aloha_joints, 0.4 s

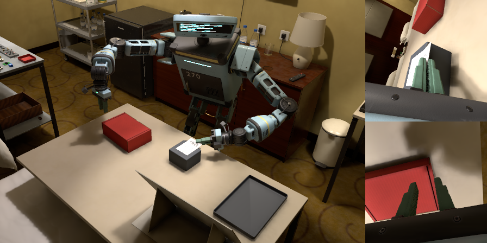R joints 130 38 -106 66 -78 87 44, 627 -322 165, 0 0 -100, -30 -95 0, 30. L joints 66 62 -60 102 150 -28 13, 532 198 82, 42 -88 -21, -31 8 -95, 3. Torso joints 398. Base. Camera 1770 749 1109, -74 -38 -56, -48 88 3
[1.153, 1.084, -1.041, 1.772, 2.626, -0.494, 0.227, 0.03, 2.269, 0.662, -1.846, 1.159, -1.357, 1.513, 0.772, 0.27, 0.398, 0.000, 0.000, 0.000]

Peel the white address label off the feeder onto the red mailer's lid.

[1.175, 1.103, -1.058, 1.797, 2.607, -0.476, 0.277, 0.00, 2.271, 0.661, -1.846, 1.158, -1.356, 1.514, 0.772, 0.27, 0.398, 0.000, 0.000, 0.000]
